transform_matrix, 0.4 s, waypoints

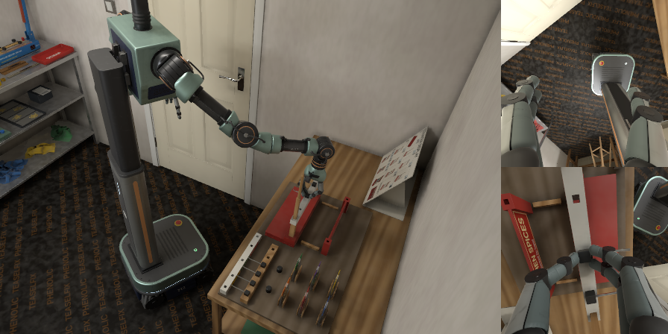R 468 -598 181, -15 -1 -99, -42 91 6, 12, tips 0 -15 145, 12 15 146, -12 14 146. L 242 255 185, 0 4 -100, -5 -100 -4, 126, tips 0 75 145, 12 -74 147, -12 -74 147. Base. Camera -400 -1399 1329, 43 61 -66, 84 -54 5
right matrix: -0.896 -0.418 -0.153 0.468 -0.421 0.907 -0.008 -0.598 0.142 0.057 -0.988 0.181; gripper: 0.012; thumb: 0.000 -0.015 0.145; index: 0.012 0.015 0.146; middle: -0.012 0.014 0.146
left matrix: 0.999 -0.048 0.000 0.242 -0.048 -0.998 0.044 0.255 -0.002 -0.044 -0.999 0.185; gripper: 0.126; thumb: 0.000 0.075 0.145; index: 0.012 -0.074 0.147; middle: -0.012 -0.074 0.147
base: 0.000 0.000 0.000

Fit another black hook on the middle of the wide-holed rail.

right matrix: -0.896 -0.417 -0.154 0.469 -0.421 0.907 -0.008 -0.598 0.143 0.058 -0.988 0.180; gripper: 0.014; thumb: 0.000 -0.017 0.145; index: 0.012 0.016 0.146; middle: -0.012 0.015 0.146
left matrix: 0.999 -0.048 0.000 0.243 -0.048 -0.998 0.045 0.255 -0.002 -0.045 -0.999 0.185
